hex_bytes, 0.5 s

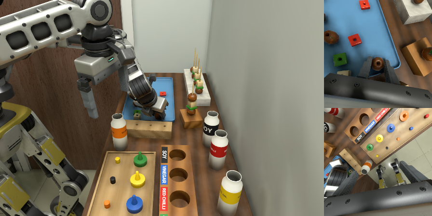R -124 290 505, 3 100 9, -47 9 -88, 110. L -13 523 790, 27 82 50, 88 0 -47, 31. Base. Camera 551, 0 53 85, 100 0 0

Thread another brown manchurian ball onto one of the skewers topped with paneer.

800800800800800800000B7186C5DF6A980B9E7BF4800800800
